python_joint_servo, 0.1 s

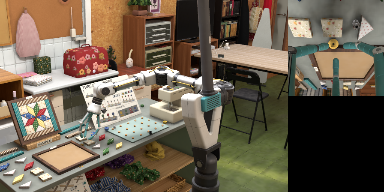R joints 104 -3 -104 66 111 -57 -86, 672 261 819, 1 42 -91, -87 45 20, 38, tips 0 -25 199, 22 13 200, -22 12 199. Torso joints 238. Base. Camera -893 1388 1717, 66 -68 -32, -71 -70 1
arm.servo_j([1.814, -0.059, -1.807, 1.160, 1.932, -0.987, -1.499])
arm.gripper.move(0.038)
arm.move_thumb(0.000, -0.025, 0.199)
arm.move_index(0.022, 0.013, 0.200)
arm.move_middle(-0.022, 0.012, 0.199)
torso.move(0.238)
base.move(0.000, 0.000, 0.000)

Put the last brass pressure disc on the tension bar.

arm.servo_j([1.814, -0.059, -1.812, 1.167, 1.927, -0.976, -1.493])
arm.move_index(0.022, 0.013, 0.199)
